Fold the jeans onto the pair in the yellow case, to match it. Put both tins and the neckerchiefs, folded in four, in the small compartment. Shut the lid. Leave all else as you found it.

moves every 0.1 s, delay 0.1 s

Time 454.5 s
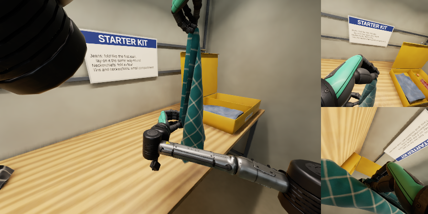C521 R521558363584509553447500585000t515540625i521551626m504549626r487547622l472549610e569556284 L530469362547564560575507434000t515453624i523448626m504455624r487453622l473451610e468491277 E510512

Rt503524490
Ri501485494
hold
hold
Rt503524490m501492496
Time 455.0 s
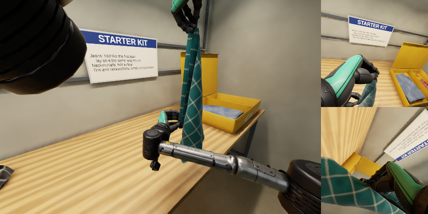C521 R521558363584509553447500585000t515542625i525550626m504549626r487547622l472549610e569556284 L530469362547564560575507434000t515453623i523447626m504456624r487453622l473451610e468491277 E510512

hold
hold
hold
Lt500504501i498502499m500494502r500496500l500496500
hold
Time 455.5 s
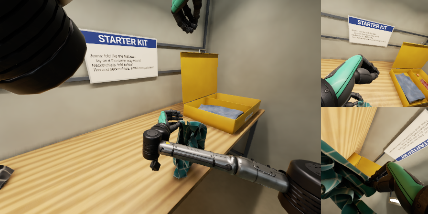C521 R521558363584509553447500585000t515542624i525550626m505549626r487547622l472549610e569556284 L529469362547564560575507434000t515453624i523446627m504455624r487452622l473451610e468491277 E510512

Lt500502500i498504498
Lt500496498i499508497m500497501
Lt500499499i500506498m499496501
hold
Lm499496502
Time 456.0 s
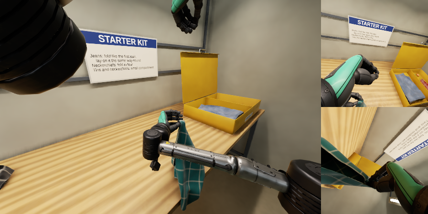C521 R521558363584509553447500585000t515542624i525550626m505549626r487547622l472549610e569556284 L530469362547564560575507434000t516454623i522446626m504454623r487449622l473448610e468491277 E510512

hold
Li499505499
Lt499498499i499504499
Lt499499499
Lt499500499i500503499m500497501
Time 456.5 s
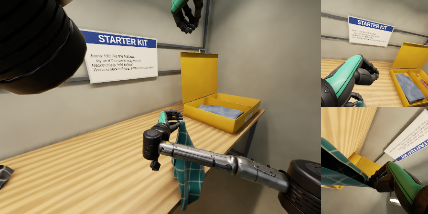C521 R521558363584509553447500585000t515542624i525550626m505549626r487547622l472549610e569556284 L530469362547564560575507434000t515457624i521448626m504452624r487449622l473448610e468491277 E510512

R500498500501500501500 L498500500t500499499i500499500
R502494500504499506500 L488500501501501499500t500500499m500497501r500499500l500498500
R504489499507498512500e510499498 L476500502503502498500t500502500i500494501m500497500r500497500l500497500
R504486499509498514500 L469501501503503497500t500507500i501492500m500493500r500493500l499493500
R503485499509498514500 L469502500502503497500t501503500i500493501m500496500r500496500l500496500e454498505
